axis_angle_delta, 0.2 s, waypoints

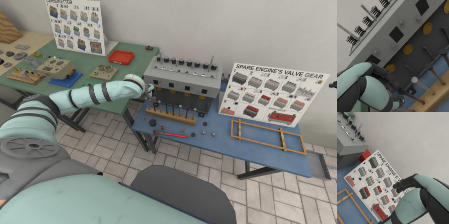R 456 -327 1118, 0 0 -100, 98 21 0, 81, tips 13 -10 103, 18 89 104, 3 90 105. L 471 263 873, -1 -1 -100, -100 -6 1, 16, tips 13 -26 104, 20 -53 105, 5 -54 105. Base. Head 20 52. Camera 110 25 1389, 50 21 -84, 34 -94 -3

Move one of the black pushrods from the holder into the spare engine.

right thumb: 0.0 0.0 0.0; index: 0.0 0.0 0.0; middle: 0.0 0.0 0.0
left position: 0.0 0.0 -0.1; rotation: 0.11 -0.93 0.35 0.1; gripper: 1.3; thumb: 0.0 -0.3 0.0; index: 0.0 0.1 0.0; middle: 0.0 0.1 0.0
base: 0.0 0.0 0.0
